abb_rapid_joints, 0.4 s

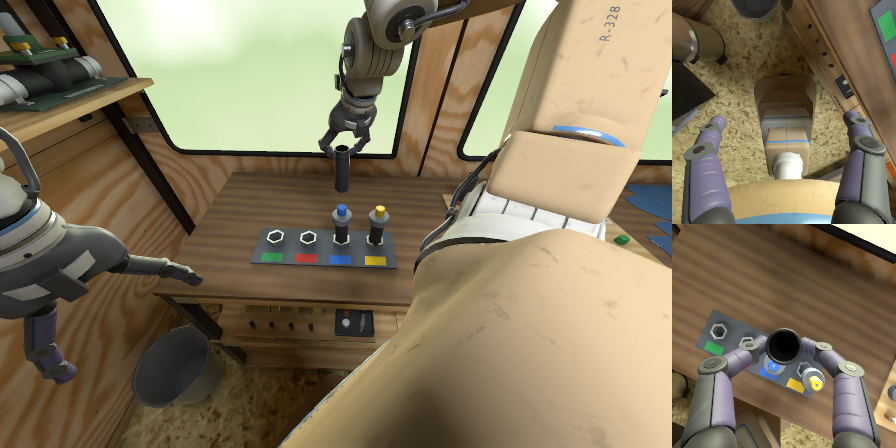R joints -1 135 16 127 -64 12 -92, 369 -464 283, 39 -26 -88, -53 -85 1, 30, tips 0 -24 146, 0 23 146. L joints 135 -12 -107 81 -71 45 -86, 347 -1 253, 0 0 -100, 0 -100 0, 126, tips 0 75 146, 0 -74 147. Torso joints 429. Base. Head -52 45. Camera 77 -67 540, 43 -56 -71, -79 -62 0
T_ROB_R: MoveAbsJ [-1.3,135.4,16.4,127.4,-64.2,12.1,-92.5], vmax, fine, tool0;
T_ROB_R: g_MoveTo 30.0;
T_ROB_R: Set_thumb [0.0,-23.8,145.8];
T_ROB_R: Set_index [0.0,22.8,146.0];
T_ROB_L: MoveAbsJ [134.9,-11.6,-106.7,80.7,-70.9,45.0,-86.2], vmax, fine, tool0;
T_ROB_L: g_MoveTo 126.1;
T_ROB_L: Set_thumb [0.0,74.6,146.0];
T_ROB_L: Set_index [0.0,-74.0,146.6];
Set_torso [429.1];
Set_base [0.0,0.0,0.0];
Set_head [-52.0,45.0];

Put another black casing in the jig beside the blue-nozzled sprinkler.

T_ROB_R: MoveAbsJ [-21.7,137.4,36.1,127.4,-65.1,5.8,-86.0], vmax, fine, tool0;
T_ROB_R: g_MoveTo 15.1;
T_ROB_R: Set_thumb [0.0,-8.3,140.8];
T_ROB_R: Set_index [0.0,0.6,137.6];
T_ROB_L: MoveAbsJ [134.8,-11.7,-106.7,80.7,-70.9,44.9,-86.1], vmax, fine, tool0;
Set_torso [430.1];
